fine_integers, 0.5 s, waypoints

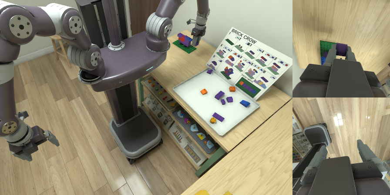R 238 -498 236, 0 0 -100, 0 -100 0, 94. L -28 609 129, 1 -1 -100, 9 -100 1, 31. Base. Camera 654 -273 866, -51 32 -80, 55 83 -2
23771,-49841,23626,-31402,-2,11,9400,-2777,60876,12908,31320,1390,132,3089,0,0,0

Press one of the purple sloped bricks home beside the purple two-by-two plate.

23748,-49833,23639,-31407,-2,16,9400,-14929,63631,12642,31345,1581,-27,0,1,2,0
